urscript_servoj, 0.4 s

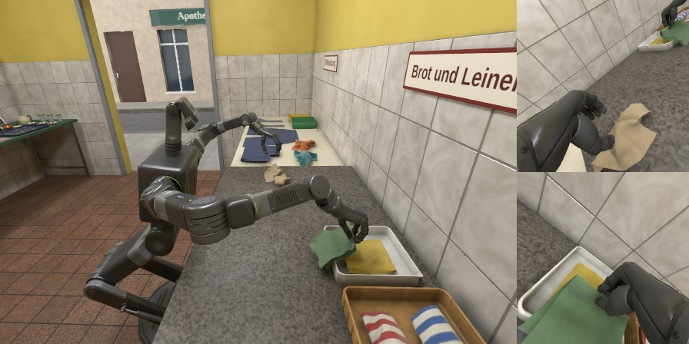R joints 124 51 -111 82 -105 52 -138, 681 -335 94, 17 -1 -98, 98 -6 17, 0, tips 14 37 125, 22 49 125, 3 52 126, -13 47 122, -27 49 109. L joints 129 86 -97 113 104 -58 9, 477 326 143, 15 -25 -96, -90 37 -23, 46, tips 15 -17 124, 21 -77 125, 4 -78 125, -12 -78 122, -27 -79 109. Torso joints 172. Base. Camera 381 -968 604, 1 91 -41, 100 -3 -3
servoj([2.1658, 0.8902, -1.9397, 1.4270, -1.8259, 0.8991, -2.4050]) # right
rq_move(255) # right
set_thumb([0.014, 0.037, 0.125]) # right
set_index([0.022, 0.049, 0.125]) # right
set_middle([0.003, 0.052, 0.126]) # right
set_ring([-0.013, 0.047, 0.122]) # right
set_little([-0.027, 0.049, 0.109]) # right
servoj([2.2508, 1.4951, -1.6885, 1.9797, 1.8095, -1.0064, 0.1591]) # left
rq_move(134) # left
set_thumb([0.015, -0.017, 0.124]) # left
set_index([0.021, -0.077, 0.125]) # left
set_middle([0.004, -0.078, 0.125]) # left
set_ring([-0.012, -0.078, 0.122]) # left
set_little([-0.027, -0.079, 0.109]) # left
set_torso([0.172])
set_base([0.000, 0.000, 0.0000])

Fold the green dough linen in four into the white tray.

servoj([2.0988, 0.7684, -1.9434, 1.2000, -1.7429, 0.8253, -2.5119]) # right
set_thumb([0.019, 0.073, 0.106]) # right
set_index([0.019, 0.030, 0.116]) # right
set_middle([0.005, 0.042, 0.120]) # right
set_ring([-0.013, 0.047, 0.121]) # right
set_little([-0.028, 0.050, 0.109]) # right
servoj([2.2528, 1.4955, -1.6868, 1.9799, 1.8109, -1.0086, 0.1593]) # left
set_base([0.000, 0.000, 0.0001])
